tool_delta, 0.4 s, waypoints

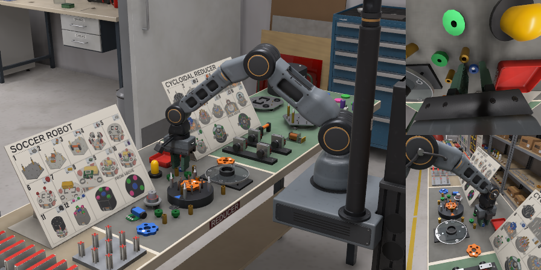R -89 876 1917, 1 100 0, -88 1 48, 25. Base. Camera 899, -1 37 93, 100 2 0

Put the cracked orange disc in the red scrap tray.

R517482422500500549540 B500500500
